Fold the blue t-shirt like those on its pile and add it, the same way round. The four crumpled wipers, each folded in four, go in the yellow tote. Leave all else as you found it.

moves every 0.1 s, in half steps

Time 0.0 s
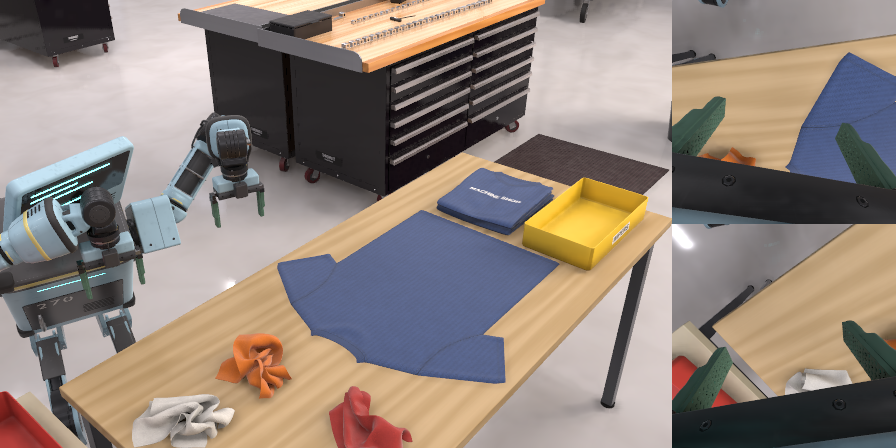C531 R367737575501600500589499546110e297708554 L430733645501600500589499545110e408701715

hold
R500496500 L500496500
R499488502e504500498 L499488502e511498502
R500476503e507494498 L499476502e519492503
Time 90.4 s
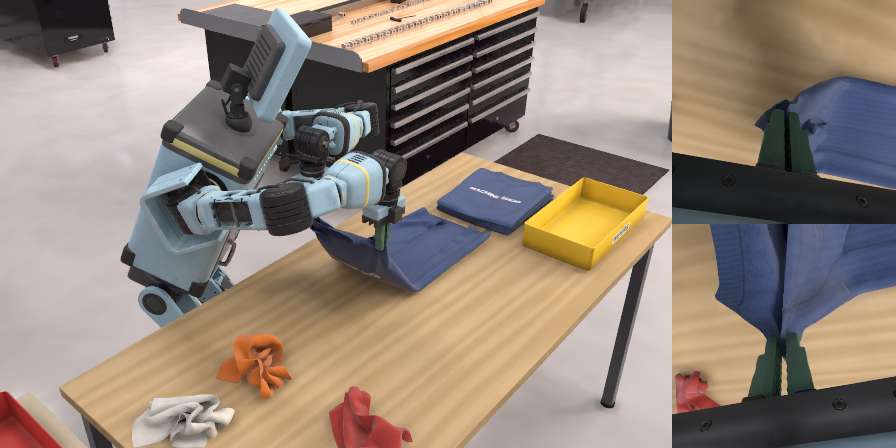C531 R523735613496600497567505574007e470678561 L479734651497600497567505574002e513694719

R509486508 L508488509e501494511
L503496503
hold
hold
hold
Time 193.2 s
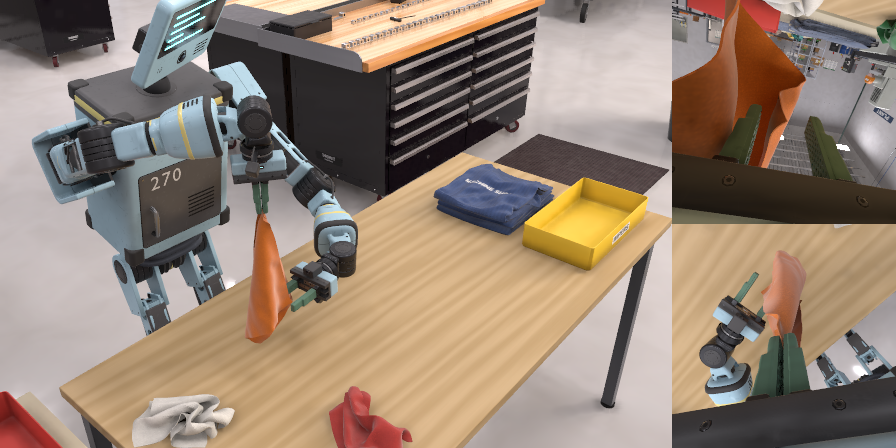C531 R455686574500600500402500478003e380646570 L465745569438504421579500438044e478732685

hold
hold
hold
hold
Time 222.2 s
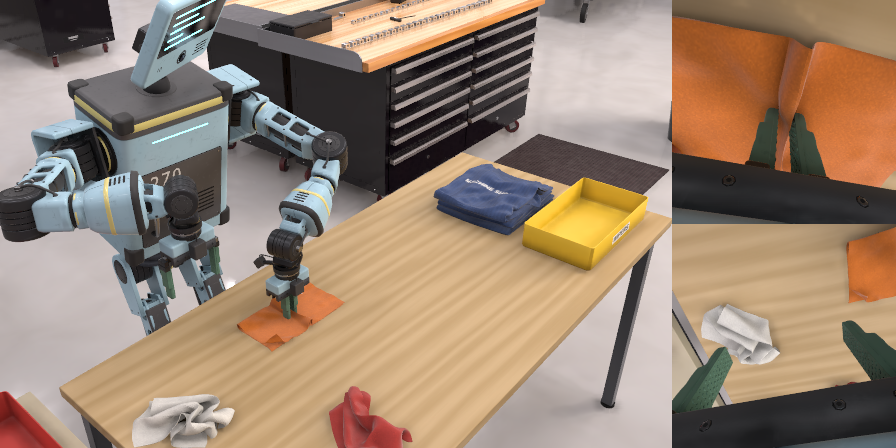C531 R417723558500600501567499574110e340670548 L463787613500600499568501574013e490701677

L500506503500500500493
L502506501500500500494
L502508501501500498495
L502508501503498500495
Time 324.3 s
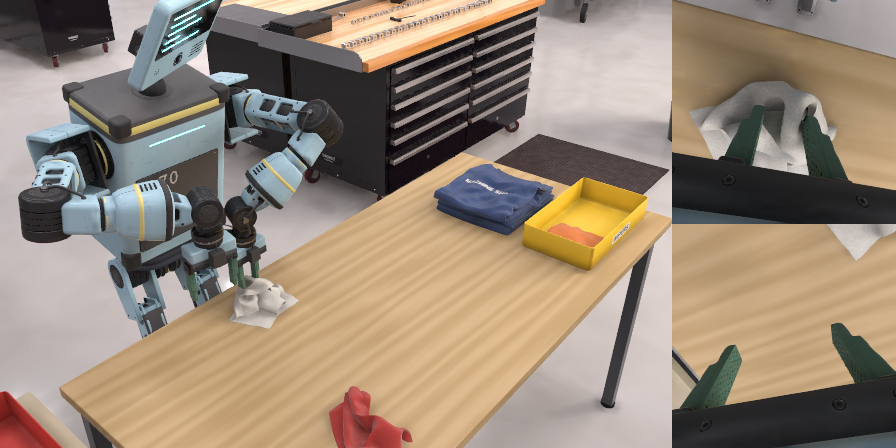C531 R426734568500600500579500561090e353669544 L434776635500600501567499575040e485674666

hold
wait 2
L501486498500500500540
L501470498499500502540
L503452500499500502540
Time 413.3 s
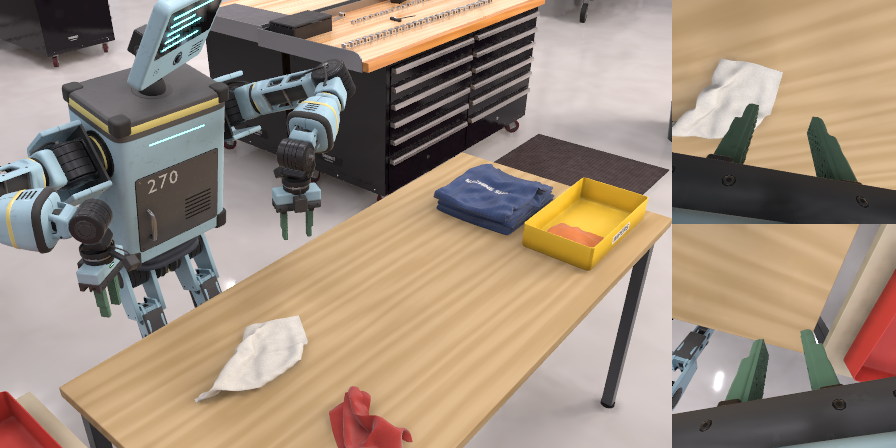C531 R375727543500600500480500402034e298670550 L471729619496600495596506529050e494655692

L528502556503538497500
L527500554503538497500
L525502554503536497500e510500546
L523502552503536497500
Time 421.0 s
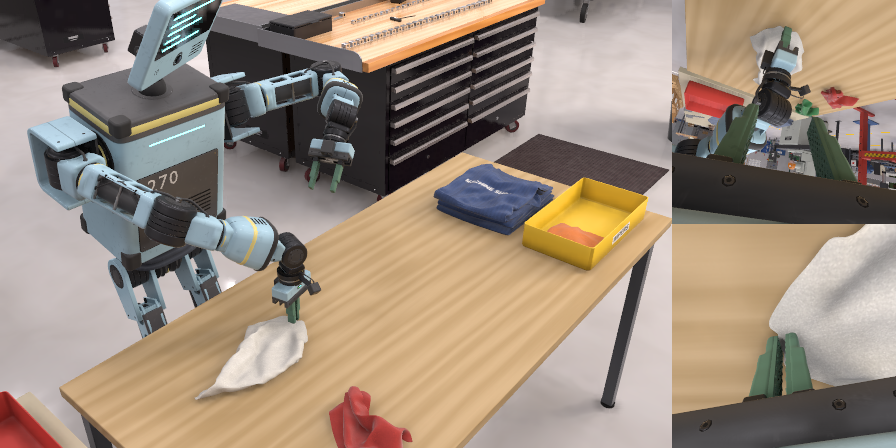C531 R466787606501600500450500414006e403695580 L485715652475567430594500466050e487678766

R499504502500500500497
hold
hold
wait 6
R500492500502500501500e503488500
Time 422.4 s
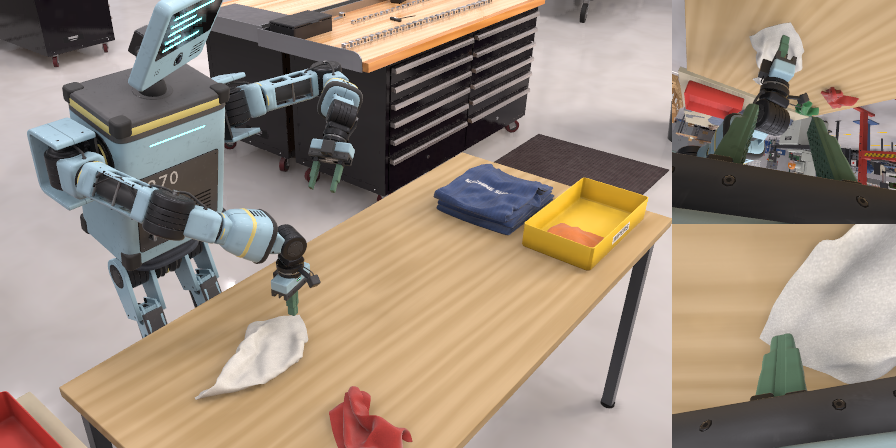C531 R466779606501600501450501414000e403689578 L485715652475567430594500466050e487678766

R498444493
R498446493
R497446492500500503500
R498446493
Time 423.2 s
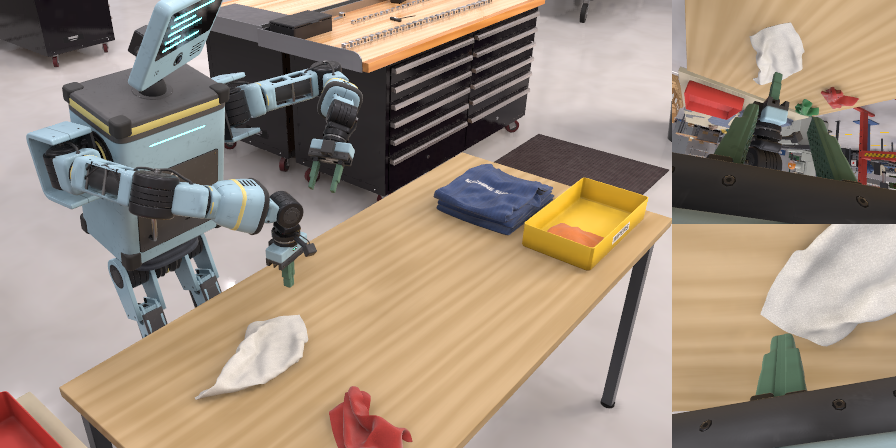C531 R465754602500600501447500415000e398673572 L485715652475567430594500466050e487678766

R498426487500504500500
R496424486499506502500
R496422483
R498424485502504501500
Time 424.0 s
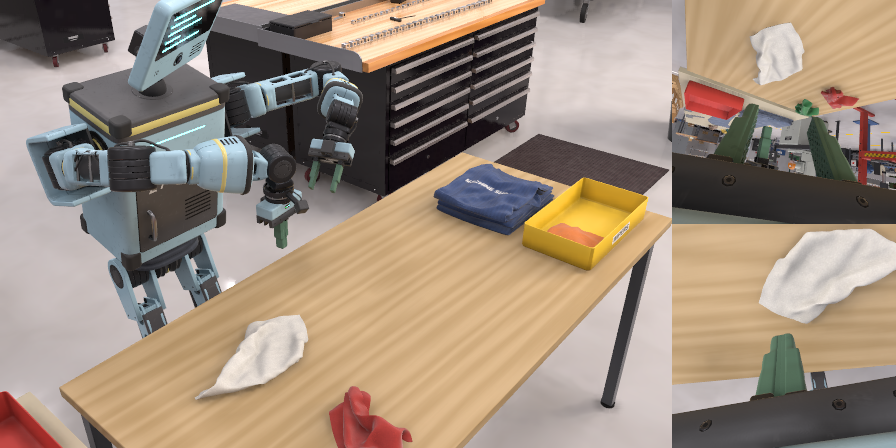C531 R463720596500600501442501419000e391656569 L485715652475567430594500466050e487678766

R496426480500506500500
R493426478500506500500
R493426475499508502500
R492428469499512502500
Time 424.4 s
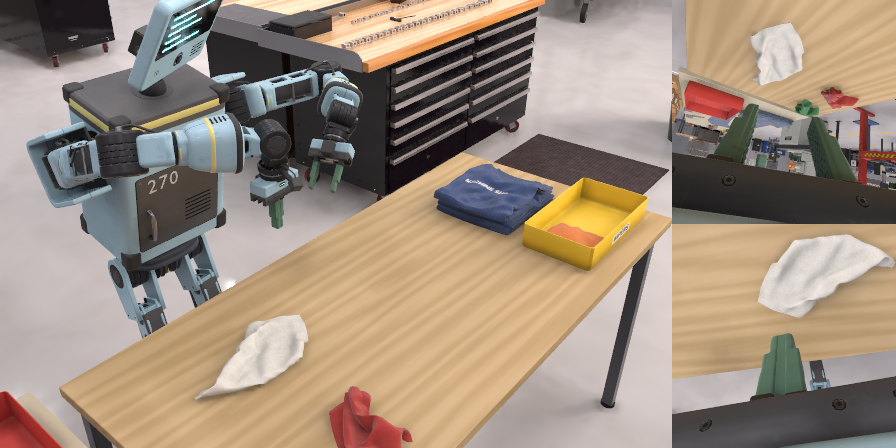C531 R461704591500600500438500422000e387648569 L485715652475567430594500466050e487678766

R492430469500514500500
R491430465500516500500
R489434461500518500500
R486454453499524502500
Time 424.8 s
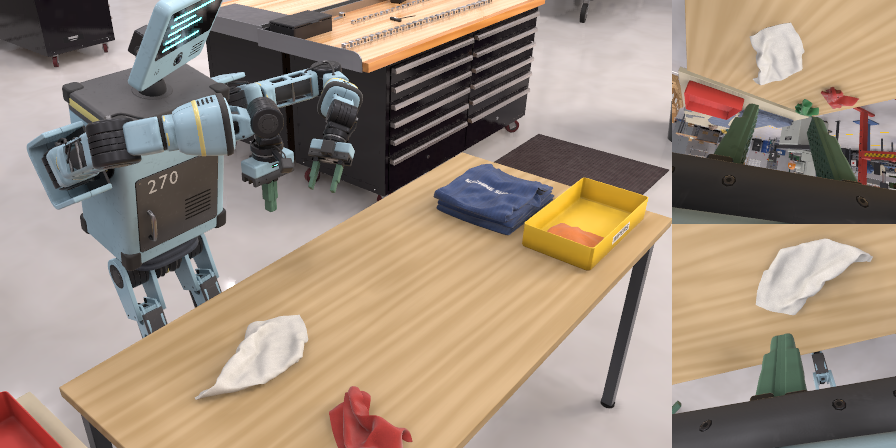C531 R459689584500600501429501430000e383643569 L485715652475567430594500466050e487678766

R482474447499528502500
R486490456500526500500
R492496469500520500500
R496500486
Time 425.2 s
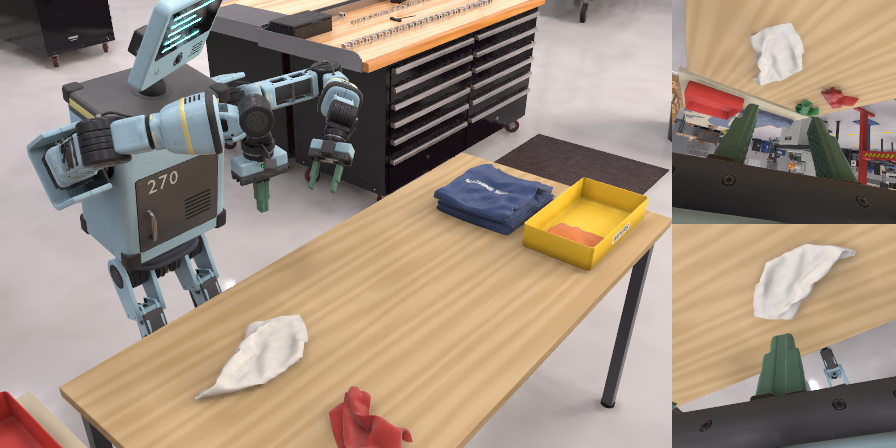C531 R456686574500600501417500444000e380642567 L485715652475567431594500466050e487678766

R498500496500504500500
R500500500
hold
hold
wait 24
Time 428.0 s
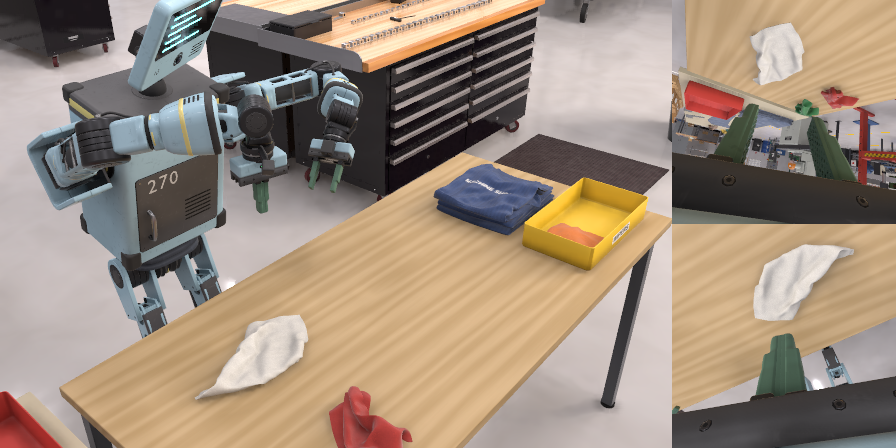C531 R456686574500600501416500445000e380642567 L485715652475567430594500466050e487678766

R502520507500498500540
R504542517500494500500
R507570525499492502500
R509584529499490502500e514526496
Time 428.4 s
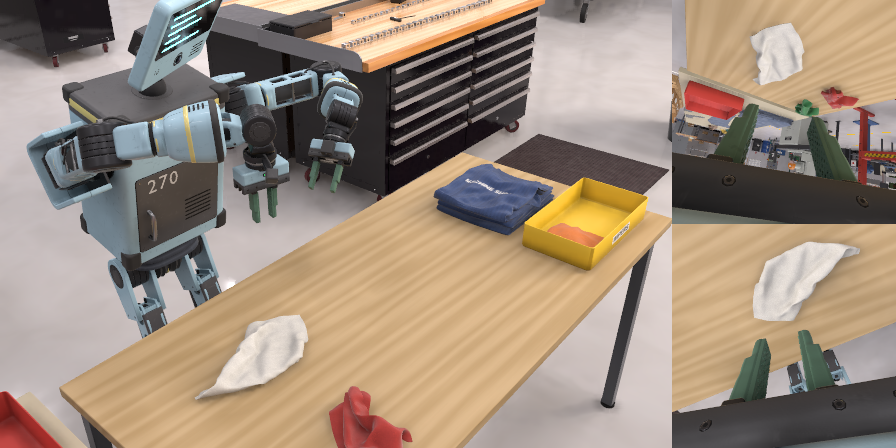C531 R457694577500600500418500442036e381645566 L485715652475567430594500466050e487678766

R509594535500488500500e517530496
R509594535501488498500e517532496
R509596535500488500500e523540499
R509592535500488500500e526542501
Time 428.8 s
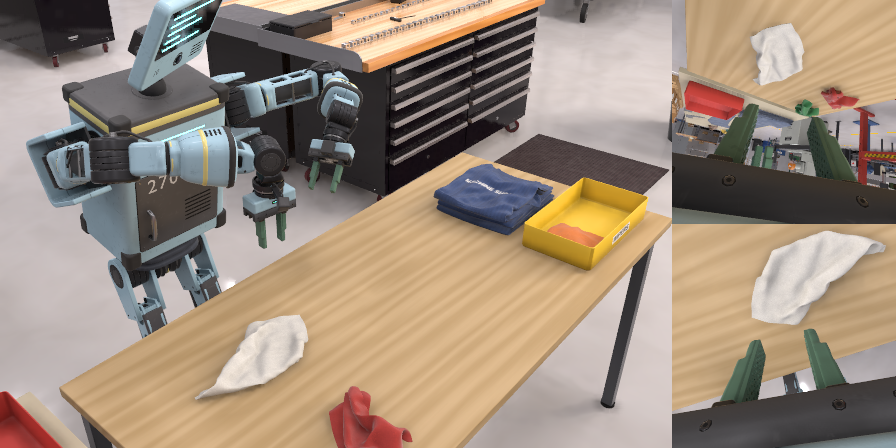C531 R459714584499600500424499435040e385652565 L485715652475567431594500466050e487678766

R509592535500486500500e526542504
R509596535500486500500
R509592532500486500500
R509588532501486498500
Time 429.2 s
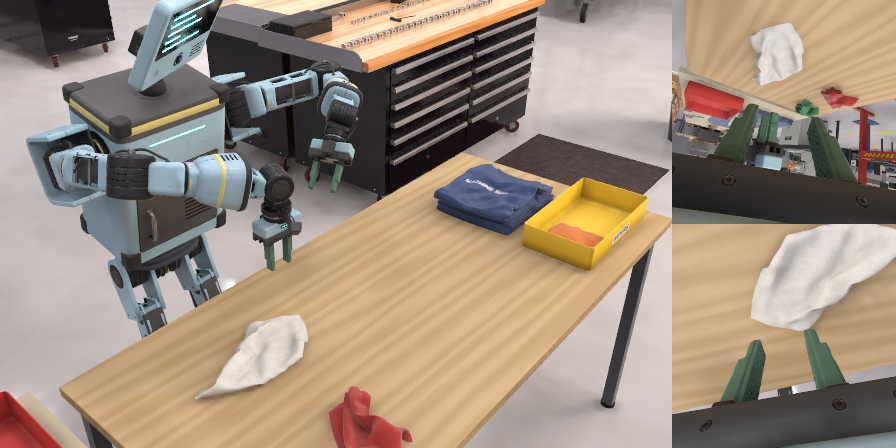C531 R461735592499600500431499428040e391662567 L485715652475567430594500466050e487678766

R507580528501488498500
R507574525500490500500
R507570522500492500500
R506568524500492500500
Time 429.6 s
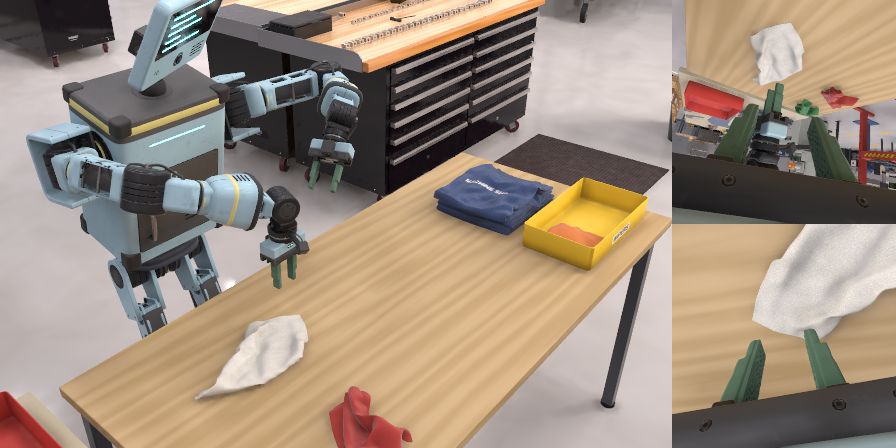C531 R463751597499600500437499423040e396671570 L485715652475567430594500466050e487678766

R506568524498490499500
R509568524500490497500
R507570522501490498500
R506566521500490500500
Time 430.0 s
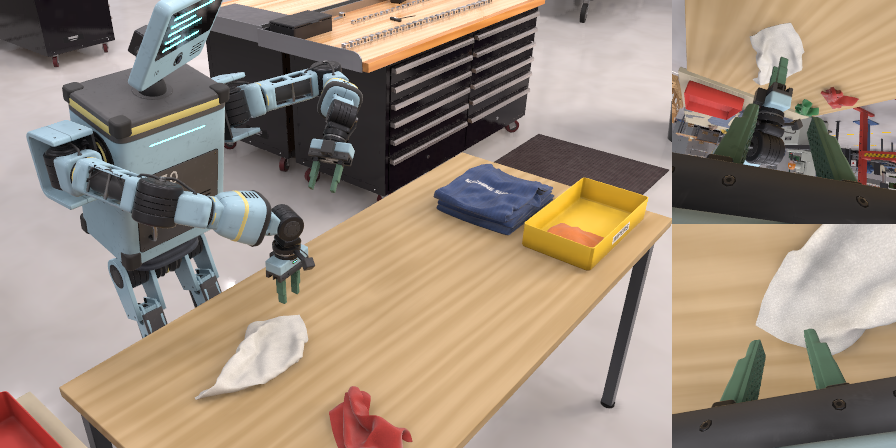C531 R465766602499600500443500418040e400681574 L485715652475567430594500466050e487678766

R504554520500490500500
R504540514500492500500
R503520505
R500506500
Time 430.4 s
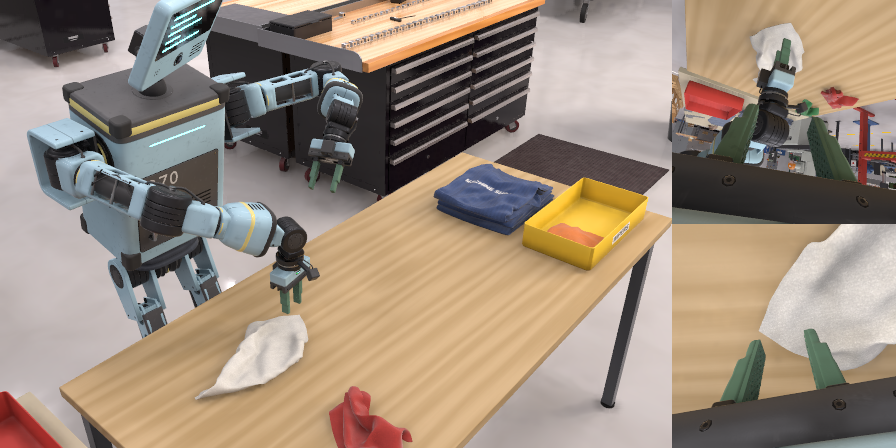C531 R466775605499600500447499415040e402687577 L485715652475567430594500466050e487678766

hold
R500500500
hold
R499504502
R499508502
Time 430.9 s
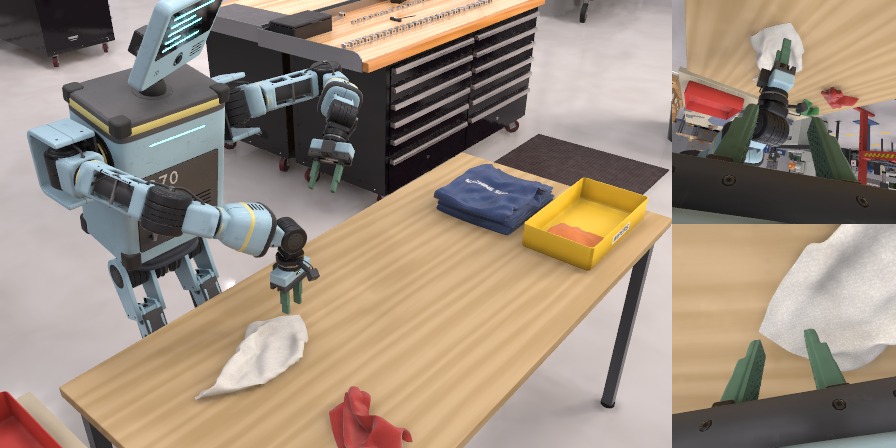C531 R466775605499600500447499415040e402687577 L485715652475567430594500466050e487678766

R499514502500502500500
R500518500
R499520502501504498500
R499520502
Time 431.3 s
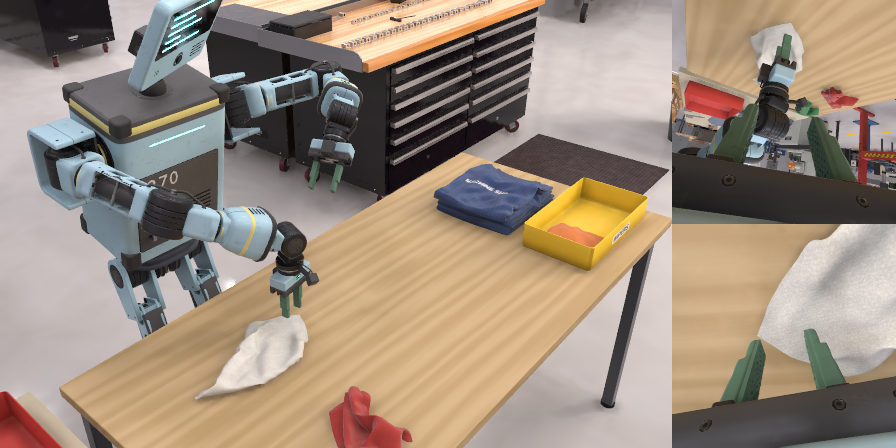C531 R465779605500600500446500416040e402689577 L485715652475567430594500466050e487678766

R499520502500502500500
R500520503500502500500
R500518503498502499500
R500518500498502499500
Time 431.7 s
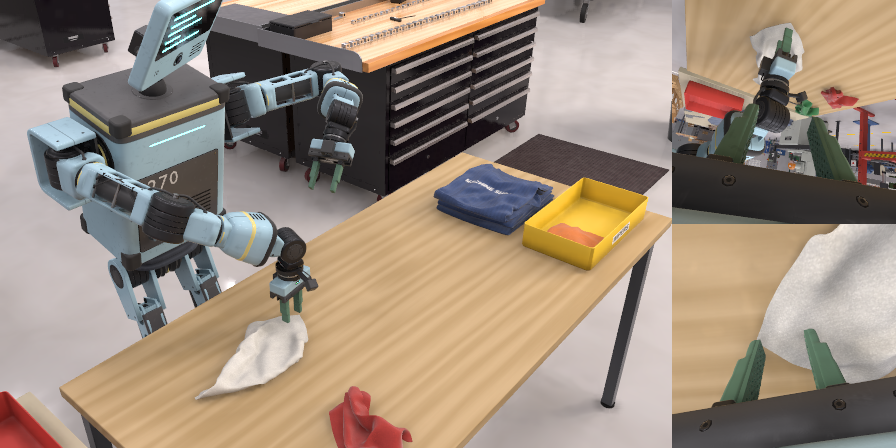C531 R465783606500600500444500417040e403692578 L485715652475567430594500466050e487678766

R499520502500502500500
R499520502500504500500
R500516500
R500510500
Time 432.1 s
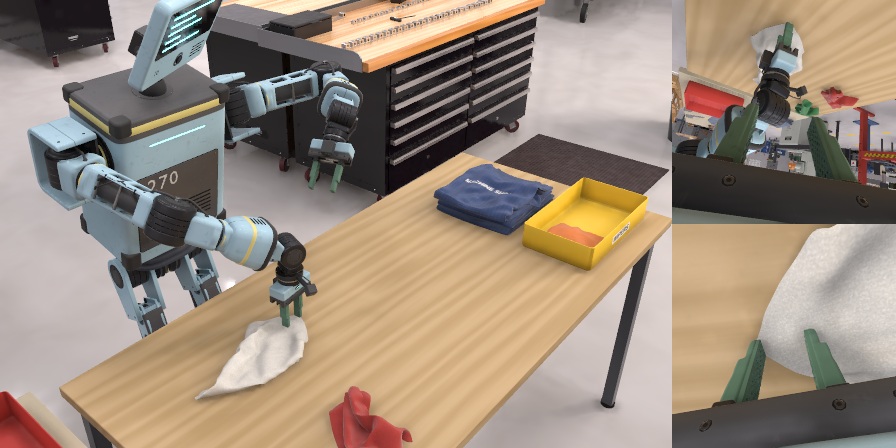C531 R465787606500600500443500418040e403695579 L485715652475567430594500466050e487678766

hold
hold
R500508500500500500497
hold
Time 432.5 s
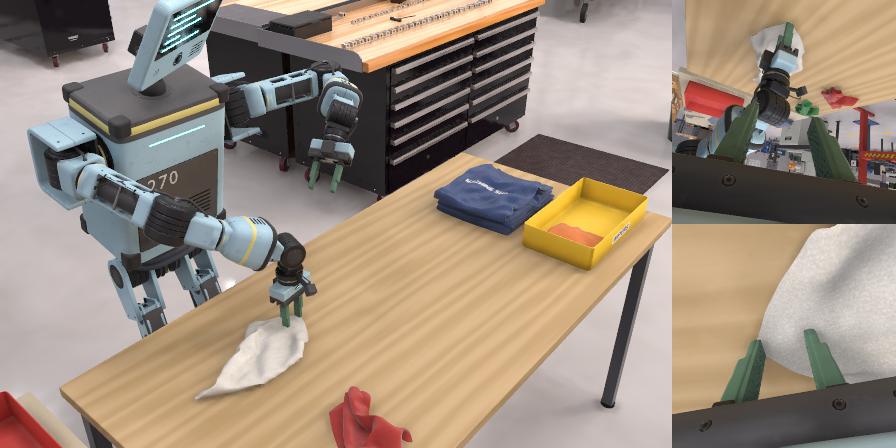C531 R465787606501600500443501418038e403695579 L485715652475567430594500466050e487678766

R498508499500500500497
hold
R498506499500500503497
hold
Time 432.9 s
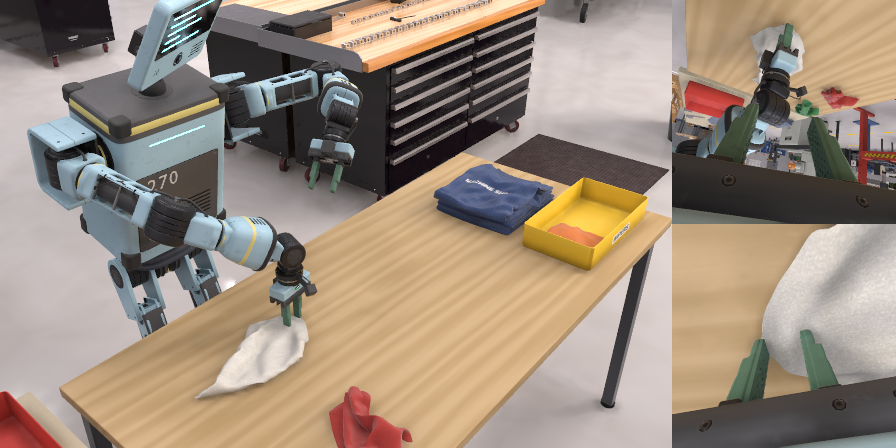C531 R465787606501600500442500418033e403695579 L485715652475567431594500466050e487678766

R498508499500500500497
hold
R497508497500500500497
hold
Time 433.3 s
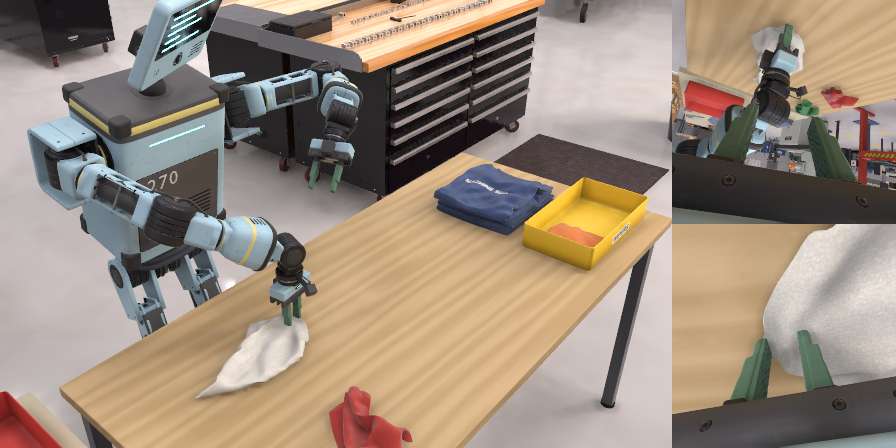C531 R465787606501600500442501418028e403695579 L485715652475567430594500466050e487678766

R498508499499500502497
hold
R498508499500500500497
hold
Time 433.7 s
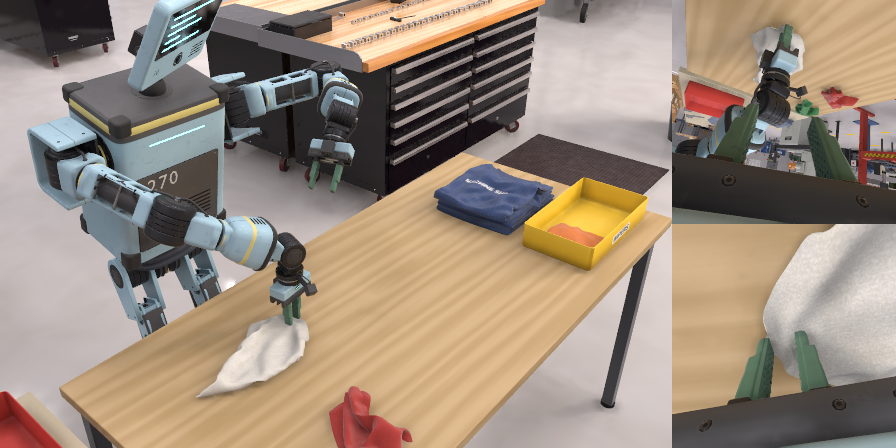C531 R465787606501600500442501418023e403695579 L485715652475567430594500466050e487678766

R497508497500500503497
hold
R498508499500500500497
hold
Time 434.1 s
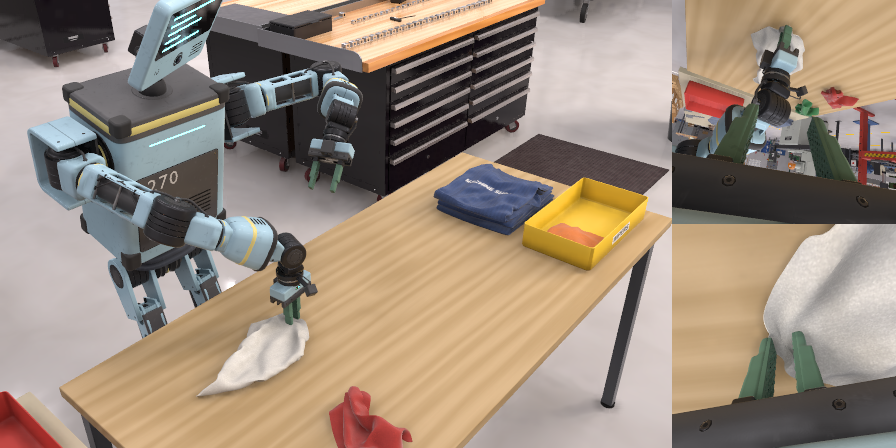C531 R465787606501600500442501418018e403695579 L485715652475567430594500466050e487678766

R497508497499500502497
hold
R498508499500500500497
Re502498504
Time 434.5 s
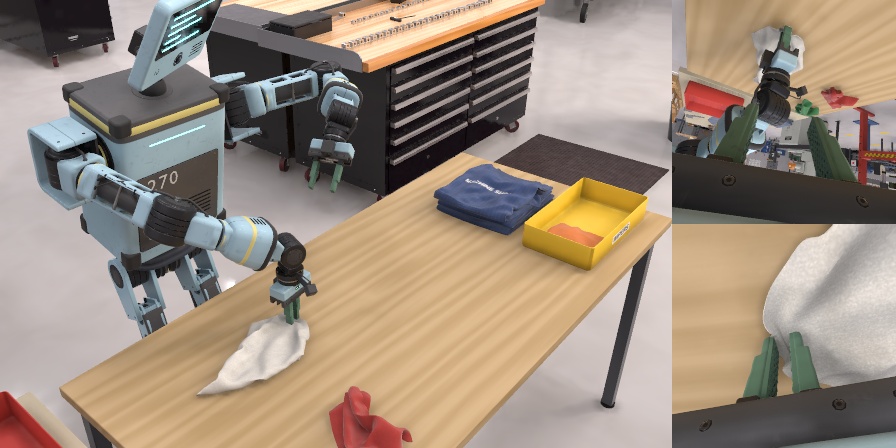C531 R465787606501600500442501418013e403695579 L485715652475567430594500466050e487678766

R497508497502500501497
hold
R497508500499500502497
hold
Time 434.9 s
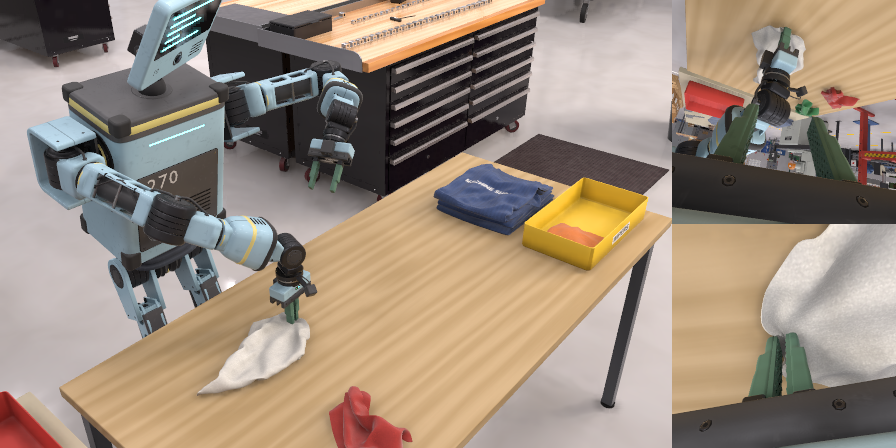C531 R465787606501600500442501418006e403694580 L485715652475567430594500466050e487678766

R497508500499498502497
hold
R497508500502500501500
hold
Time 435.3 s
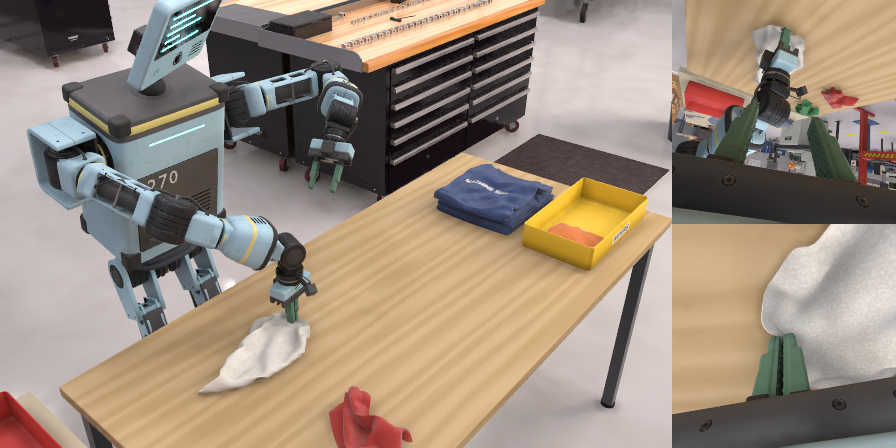C531 R465787606501600500443500418003e403694580 L485715652475567430594500466050e487678766

hold
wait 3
R498496499
R498482499
R500462497500500500490
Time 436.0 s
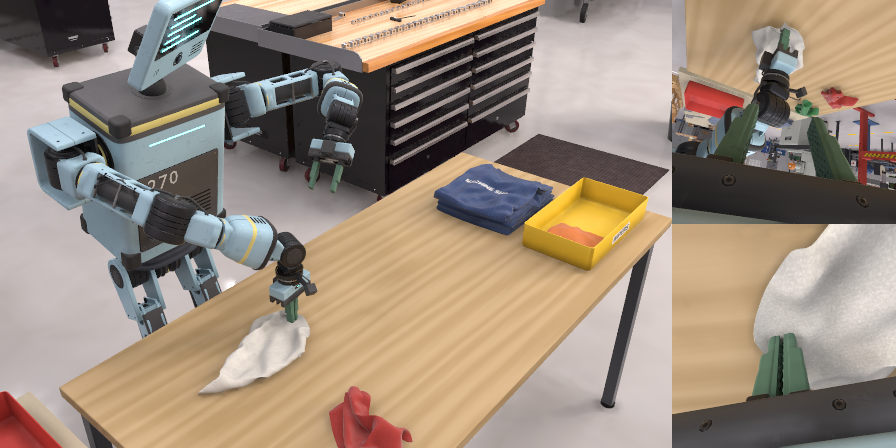C531 R465785606500600500442501418002e403693579 L485715652475567430594500466050e487678766

R497448495
R497444495499502502500
R497446495
R498446493
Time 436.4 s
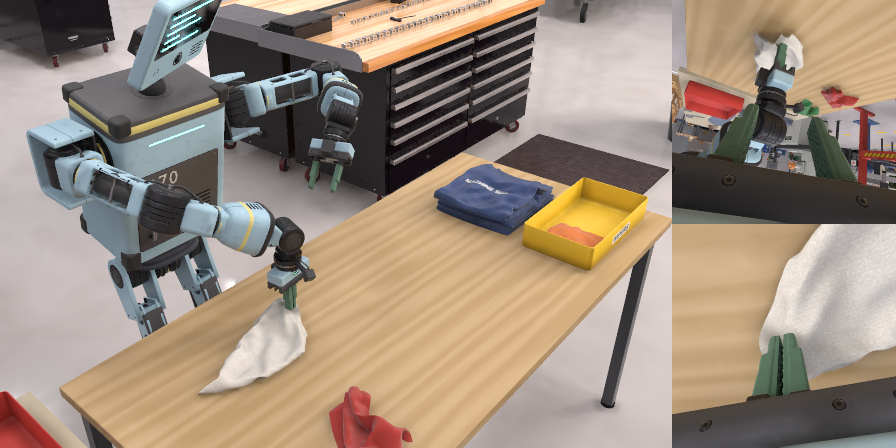C531 R465774605500600500442500419002e402685576 L485715652475567430594500466050e487678766

R497446492
R498446493
R498444493
R498440493502502501500
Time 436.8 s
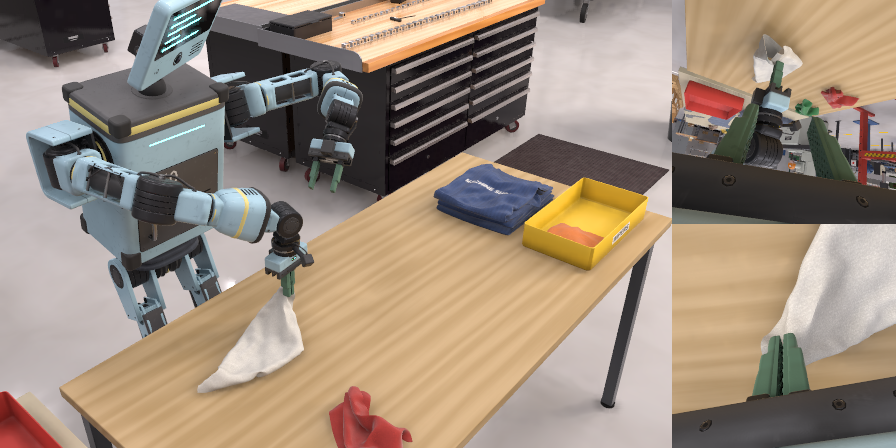C531 R464762603500600500442500419002e399677573 L485715652475567430594500466050e487678766

R497436492
R496430489499504502500
R496426486499504502500
R496424486500504500500
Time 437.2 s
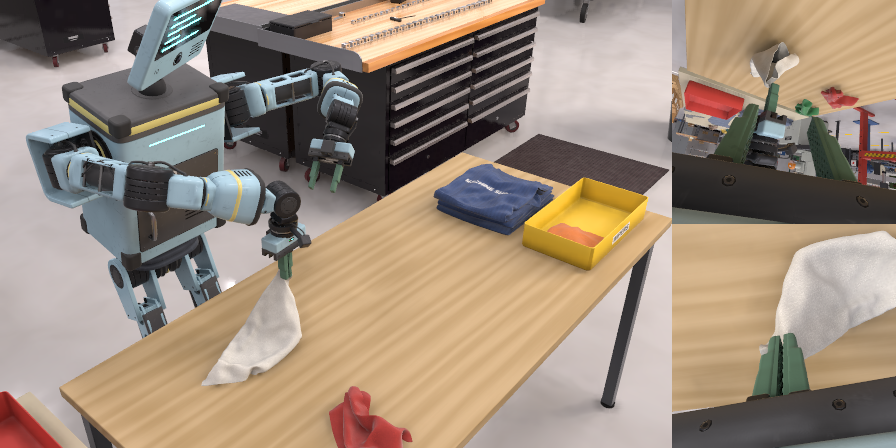C531 R463746601500600500440499420002e396669571 L485715652475567430594500466050e487678766

R496424486500504500500
R496424486
R498424485502504501500
R498424485502504501500e484458500
